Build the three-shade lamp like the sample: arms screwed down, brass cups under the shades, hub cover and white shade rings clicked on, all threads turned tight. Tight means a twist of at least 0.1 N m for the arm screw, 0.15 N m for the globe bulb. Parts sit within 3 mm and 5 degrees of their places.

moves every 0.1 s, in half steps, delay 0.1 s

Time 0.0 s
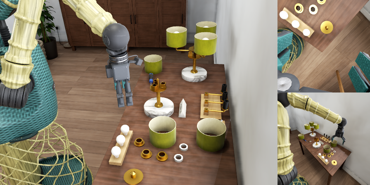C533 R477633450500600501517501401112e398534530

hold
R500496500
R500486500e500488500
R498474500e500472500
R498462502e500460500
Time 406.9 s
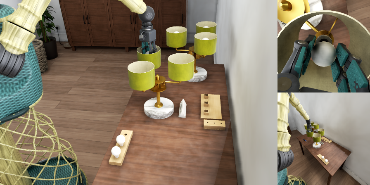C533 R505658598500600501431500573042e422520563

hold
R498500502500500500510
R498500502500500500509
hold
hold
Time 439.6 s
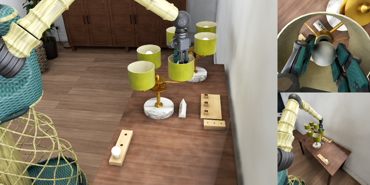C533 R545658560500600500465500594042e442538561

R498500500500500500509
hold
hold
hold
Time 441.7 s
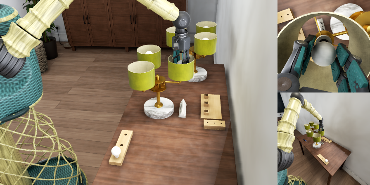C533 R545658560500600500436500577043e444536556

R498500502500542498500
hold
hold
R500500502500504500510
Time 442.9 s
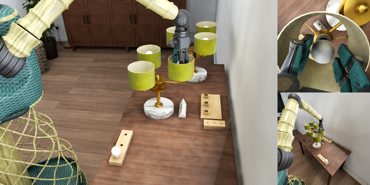C533 R545655560500600500465500594051e441537561

R484426486500482500500
R472444472500466500505e476444460
R460468458500450502500
R452484450500436502500
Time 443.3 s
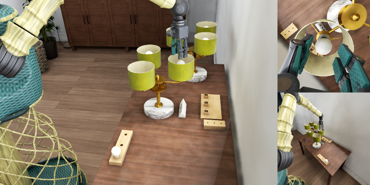C533 R542641557501600500453500588056e435527557

R446494446500430502500
R444496446500430502500
R444498446500430502500
R446500444500430502500
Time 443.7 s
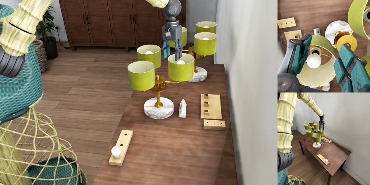C533 R531639546500600500416500555056e431515542

R446500444500430502500
R446500446500430500500
R446500446500430500500e482464406
R444502446500430502500e484468404
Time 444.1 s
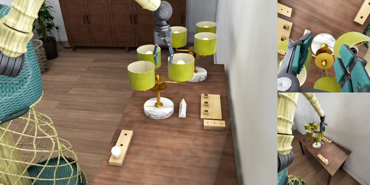C533 R520639533501600501400500505056e427505524

R446504444498430502500e484474406
R446508446498430502500
R446510448500432502500
R446514448500432500500
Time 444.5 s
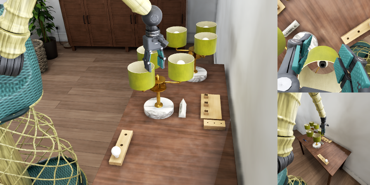C533 R508640521500600500411500454056e423499504

R446526446500432500500
R446540446500432502500
R446558446500432502500e510518412
R446570448500432502500e518526418
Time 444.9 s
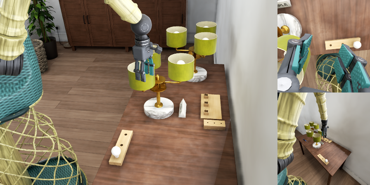C533 R496645510500600501446501416056e420498484

R446578448498432500500e526530428
R446580448498430500500e528532438
R446580448500432500500
R444580446500432500500
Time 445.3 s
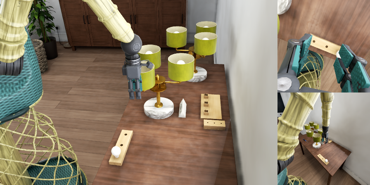C533 R485662498500600500495500400056e425504467

R444580446500432500500
R446580448500432500500
R446580448500432500500e538542474
R446578448500432500500e542542490
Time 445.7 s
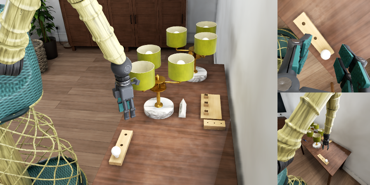C533 R473680486500600501546501411056e432513458

R446578448498434500500e550540514
R450574450498438500500e560538550
R460558462500450500500
R472538474500466500500
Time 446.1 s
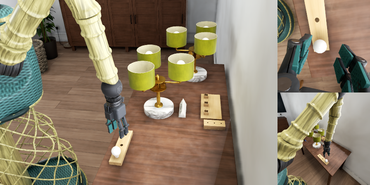C533 R462698474500600500583500444056e443522459

R486518486498482500500
R494504496
hold
hold
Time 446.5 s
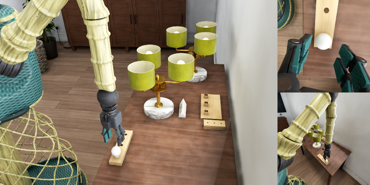C533 R459703471500600500591500458056e450525474

hold
hold
hold
R502500504
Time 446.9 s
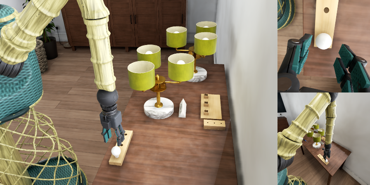C533 R459703471500600500591500458056e450525474

hold
hold
hold
R498510500
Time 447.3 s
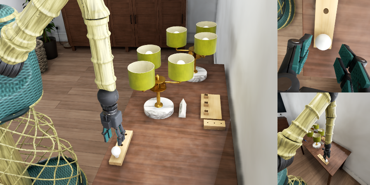C533 R459703471500600500591500458056e451525474

R498526498
R500548498
R500560498500500498500
R498560498
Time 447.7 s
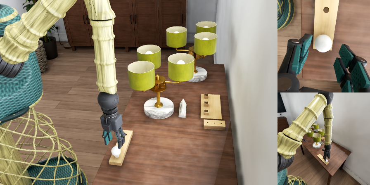C533 R459709471500600500591500458056e458532488

R498552498
R498536498
R498522500
hold
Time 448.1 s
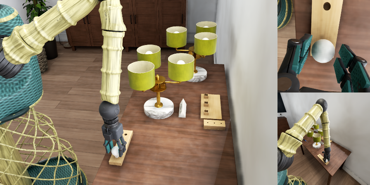C533 R458720470500600500591500458056e468547502

hold
hold
R500500500500500500484
hold
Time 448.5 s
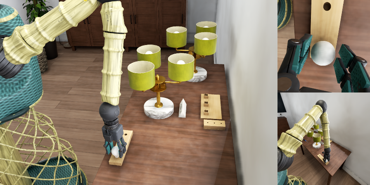C533 R458721470500600500591500458056e468549504

hold
hold
R498496500
R498492500
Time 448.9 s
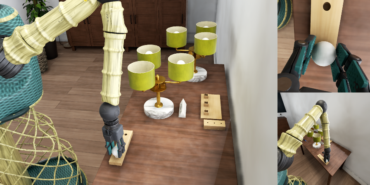C533 R459722470500600500591500458042e469549503

R500482500500500500497
R500472502
R498462502
R498456502
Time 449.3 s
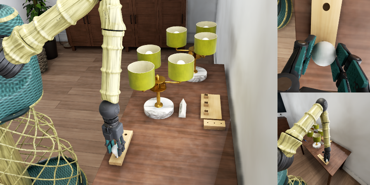C533 R459718470500600500591500458042e466544501

R498460502
R498470500
R500482500
hold
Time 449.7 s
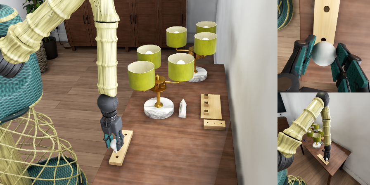C533 R458710470501600500591499458042e460534494

hold
hold
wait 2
R498500500
hold
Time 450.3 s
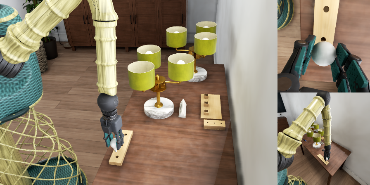C533 R458709470500600500591500458042e459533492

R498498500
hold
hold
R504486508500488500500
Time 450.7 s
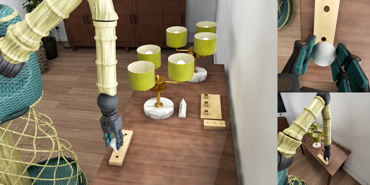C533 R458709470500600500591500458042e459533492

R508472518500478500500
R508464524500474500500e456456418
R510464526500472500500e442458354
R512464526500470500500e438470342
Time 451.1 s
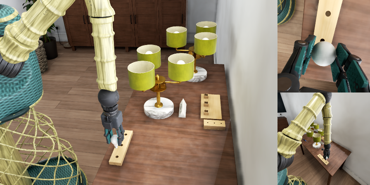C533 R460704474500600500595500470042e453527484

R514462526502468500500e444480376
R518446540502458500500e440480398
R524426554500444500500
R524412560500434500500
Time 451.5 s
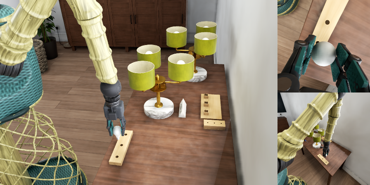C533 R463695480500600501600500496042e441521456

R526412558500432500500
R530414560500430500500
R532414562500430500500e464512438
R530412562500432500500e472516446
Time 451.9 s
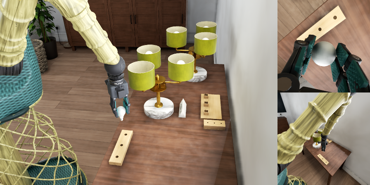C533 R469676492500600500589500545042e427519438

R528412560500432500500e482516460
R530412560500430500500
R530414562502430502500e502526468
R530414562502432502500e514534470
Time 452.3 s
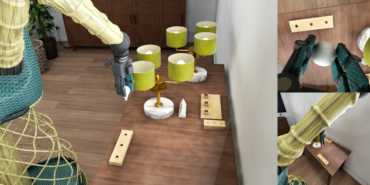C533 R475656505500600500555500583042e422522429

R530414560500432500500e518526486
R530422560500432500500
R530432562500432500500
R530452564502432500500
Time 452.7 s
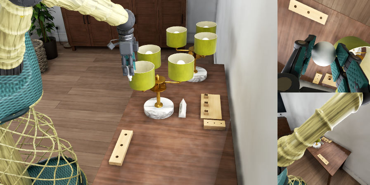C533 R481637518500600500507500600042e425527425

R528474562502432500500
R528492560500432500500
R530502560500432500500
R528508560502436500500
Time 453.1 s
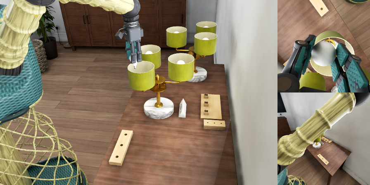C533 R487630531500600499457500590042e434529433

R524512554502440500500
R516514538502456500500
R510514522502474498500e520516510
Re510512500
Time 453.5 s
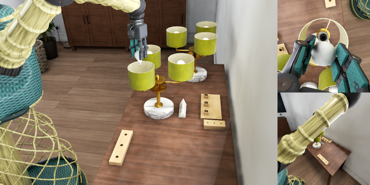C533 R492632542499600499424500565042e443532441

R500502502
R498500502500500500500
hold
hold
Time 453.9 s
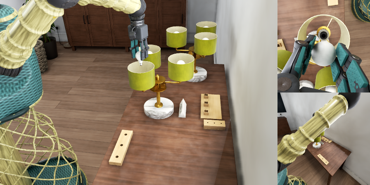C533 R493633543500600500421500561042e444534441

R500508500
R500522500
R498546500
R498566502
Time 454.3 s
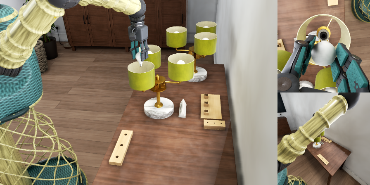C533 R493635543500600500421500561042e445534442

R498570502
R498564500
R498550500
R498534500e514518502
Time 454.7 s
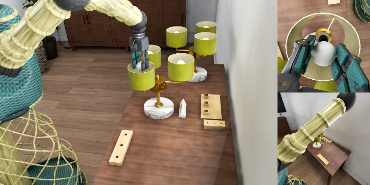C533 R493650543500600499421500561042e449538445

R500520500e508514498
R500512500e504508500
R500506502e502502500
hold
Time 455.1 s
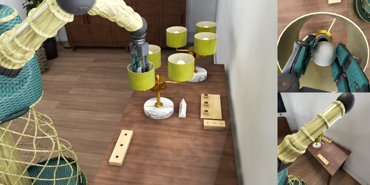C533 R493655543500600500421500561043e451540446

hold
hold
R498502502500518500500
R498502502500542500500
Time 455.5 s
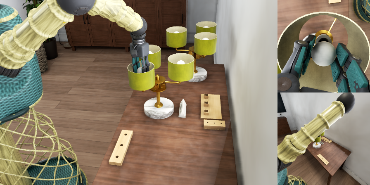C533 R493655543500600500422500562042e452540446

R498502502500574500500
R498502502500598500500
R498502502500610500500e484454542
R498502502498612500500
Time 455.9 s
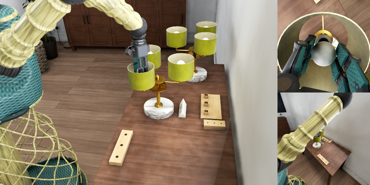C533 R493655543500600500469500595042e449534451

R498502502498612500500
R498502502498612500500
R498500502498612500500e476450564
R498500500498610500500
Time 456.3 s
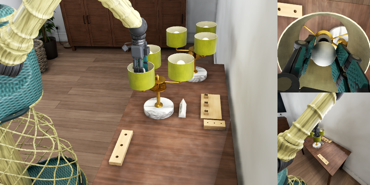C533 R493656543500600501550500587042e445523462

R498500500498612500500
R498500502498612500500
R498500502498610500500
R498500500498610500500
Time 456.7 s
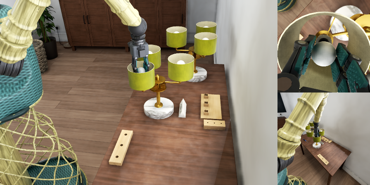C533 R493656543500600501598500522042e439513478

R500500500498610500500
R500500500498610500500
R500500500498610500500
R500500500498610500500
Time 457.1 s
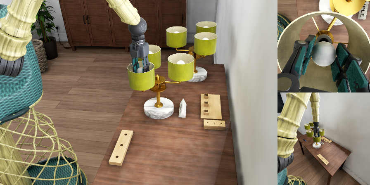C533 R493656543500600500582500443042e432505497

R500500500498610500500
R500500500498610498500
R500500500498610498500
R500500500498610498500e472500584
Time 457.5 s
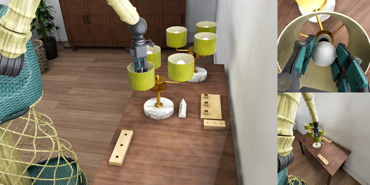C533 R493656544500600501513501401042e426502516

R500500500498610500500
R500500500498610500500
R500500500498610498500
R500500500496610498500
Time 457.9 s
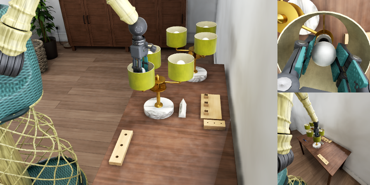C533 R493656544500600501436500423042e420503533

R500500500498610500500
R500500500498608500500
R500500500498602500500e476526574
R500500500498596498500e486516542
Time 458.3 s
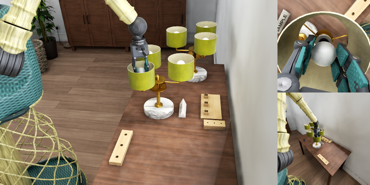C533 R493657544500600500400500494042e414508552

R500500500500592498500e494508520
R500500498500590498500e498504510
R500500500498586498500e498502502
R500500500498570498500e502496492
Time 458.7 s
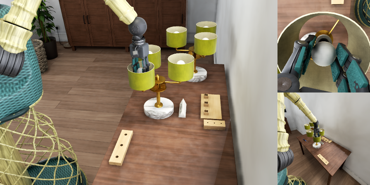C533 R493657544500600500419500559042e413510558

R500500500500548498500e504494486
R500500500500524498500
hold
hold
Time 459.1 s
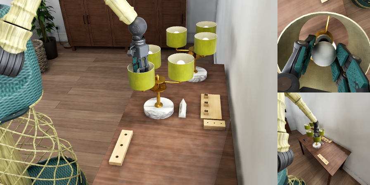C533 R493657544500600500441500581042e413510557

R500500500500498500509
hold
hold
hold
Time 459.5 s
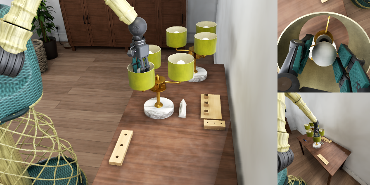C533 R493657544500600500440500580051e413510556

R498500500500494500500
R498500500500478500500
R500500500500454500500
R500500500500422500500
